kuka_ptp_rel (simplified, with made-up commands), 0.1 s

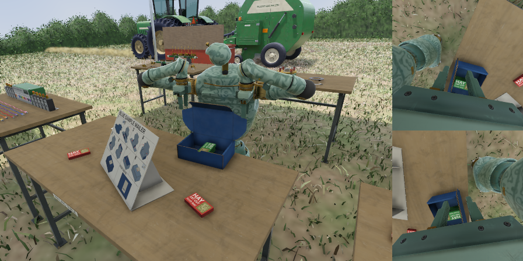R joints 125 41 -76 118 -113 135 129, 422 -158 236, -3 0 -100, -99 12 2, 40. L joints 124 42 -77 109 -121 141 104, 462 184 239, -5 1 -100, 100 -7 -5, 41. Torso joints 172. Base. Camera 1479 347 623, -84 -35 -42, -37 93 -4

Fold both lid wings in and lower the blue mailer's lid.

R: PTP_REL {A1 -1.26, A2 0.30, A3 -0.20, A4 0.83, A5 -0.52, A6 -0.99, A7 0.76}
R: GRIP(36.4)
L: PTP_REL {A1 -1.60, A2 0.35, A3 0.24, A4 1.08, A5 -0.39, A6 -1.05, A7 1.09}
L: GRIP(35.6)
